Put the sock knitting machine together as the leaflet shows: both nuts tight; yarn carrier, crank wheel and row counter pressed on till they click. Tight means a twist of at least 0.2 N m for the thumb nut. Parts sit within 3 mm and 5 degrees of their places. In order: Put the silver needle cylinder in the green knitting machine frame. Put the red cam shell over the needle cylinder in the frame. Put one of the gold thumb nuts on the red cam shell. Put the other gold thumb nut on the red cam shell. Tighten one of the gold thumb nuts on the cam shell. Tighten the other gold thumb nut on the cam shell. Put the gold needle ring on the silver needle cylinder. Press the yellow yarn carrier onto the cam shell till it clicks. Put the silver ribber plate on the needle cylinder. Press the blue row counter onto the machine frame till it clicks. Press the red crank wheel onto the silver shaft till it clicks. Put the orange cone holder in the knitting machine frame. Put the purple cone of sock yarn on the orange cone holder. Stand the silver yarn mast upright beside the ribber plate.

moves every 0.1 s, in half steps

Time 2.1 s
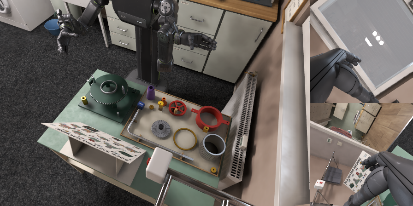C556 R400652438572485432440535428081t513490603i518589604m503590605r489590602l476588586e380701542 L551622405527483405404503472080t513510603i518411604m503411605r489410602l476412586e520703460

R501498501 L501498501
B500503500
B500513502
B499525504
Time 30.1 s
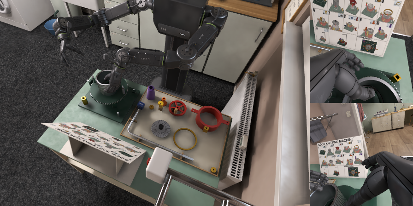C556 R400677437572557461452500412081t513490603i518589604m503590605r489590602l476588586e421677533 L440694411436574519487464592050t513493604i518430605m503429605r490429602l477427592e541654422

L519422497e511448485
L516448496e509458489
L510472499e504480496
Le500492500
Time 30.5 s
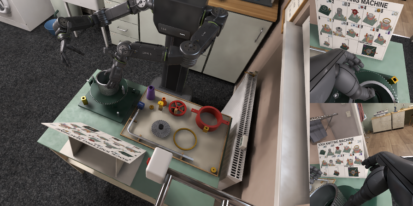C556 R400677437572557461452500412081t513490603i518589604m503590605r489590602l476588586e421677533 L442686411436574519487464592050t513493604i518430605m503429605r490429602l477427592e543647420

hold
hold
hold
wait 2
L503498500
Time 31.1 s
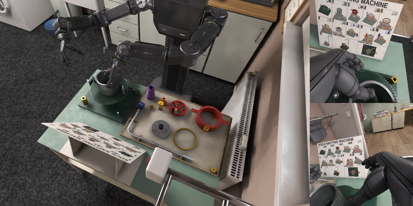C556 R400677437572557461452500412081t513490603i518589604m503590605r489590602l476588586e420677532 L442686411436574519487464592050t513493604i518430605m503429605r490429602l477427592e543646420

L501500499
hold
hold
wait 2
B500500506
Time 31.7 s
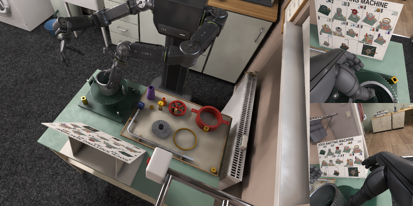C556 R400677437572557461452500412081t513490603i518589604m503590605r489590602l476588586e421678532 L441686411436574519487464592050t513493604i518430605m503429605r490429602l477427592e543646420

B500500517
B501499530
B501499543
B501499554
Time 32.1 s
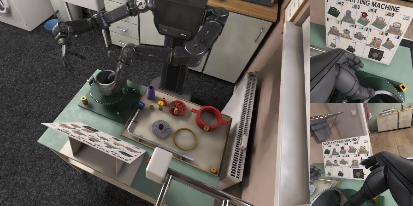C556 R405677428574557465458500409081t513490603i518589604m503590605r489590602l476588586e420678523 L448686405435574515481464592050t513493604i518430605m503429605r490429602l477427592e550646420

B501499564
B501499571
B501499576
B501498579
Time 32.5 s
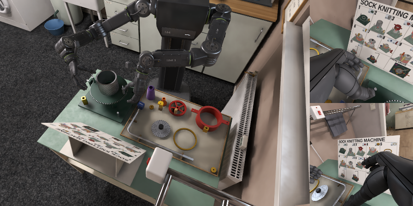C556 R428677400580557482478500402081t513490603i518589604m503590605r489590602l476588586e421678498 L475686386433574501462464585050t513493604i518430605m503429605r490429602l477427592e569646423

B502498580
B502499577
B501499572
B501499565
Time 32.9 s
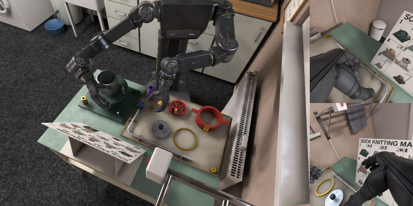C556 R457677377582557501501500400081t513490603i518589604m503590605r489590602l476588586e428677470 L505686373434574486444464575050t513493604i518430605m503429605r490429602l477427592e590646431

B501499557
B501499546
B500499534
L500498503 B500499520
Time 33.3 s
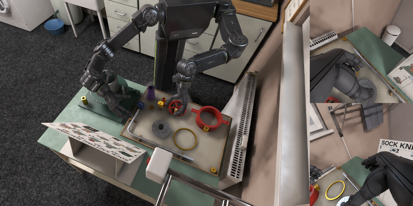C556 R477677366581557512515500401081t513490603i518589604m503590605r489590602l476588586e436677455 L526686369437574477434464566050t513493604i518430605m503429605r490429602l477427592e601646438

hold
hold
hold
hold
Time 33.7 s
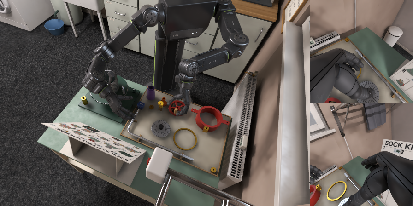C556 R479677365581557513516500401081t513490603i518589604m503590605r489590602l476588586e437677453 L527686369437574476433464565050t513493604i518430605m503429605r490429602l477427592e602646438

hold
Lt501499500i500499500
Lt517493501i501488499m500494501r500498500
Lt538471493i502475494m500482502r499488500l498496499
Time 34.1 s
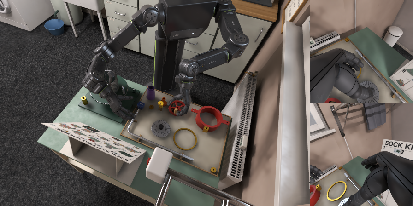C556 R479677365581557513516500401081t513490603i518589604m503590605r489590602l476588586e437678453 L527686369437574476433464565050t514492605i518429605m503429605r490429602l477427592e602646438

Lt544452479i504460483m500462495r498470495l496489496
Lt526440465i504462477m500453482r496458484l492477487
Lt495444463i503477484m501468484r497464481l492477484
Lt486465476i501491492
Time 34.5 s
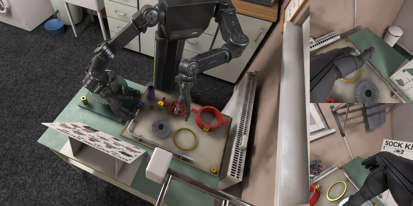C556 R479677365581557513516500401081t513490603i518589604m503590605r489590602l476588586e437678453 L527686369437574476433464565035t561429573i522382585m503380593r486386589l469406581e602646438

Lt492487489i500499499m500494495r500496496
Lt498502502i496512511m500506505r500504503l499497497
Lt497514509i492538523m499543515r501525514l500509506
Lt488526512i493563522m500578498r503566508l505539513
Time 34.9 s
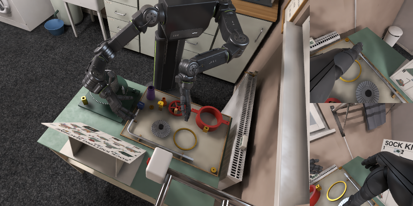C556 R479677365581557513516500401081t513490603i518589604m503590605r489590602l476588586e437678453 L527686369437574476433464565020t550417565i520388590m504380594r486384587l467399574e602646438

Lt478534505i496561511m502574470r505578475l512564494
Lt473534496m503542458r505555460l512554471
Lt482523494i500516498r503519464l513526467
Lt490513496m500501491l506505482
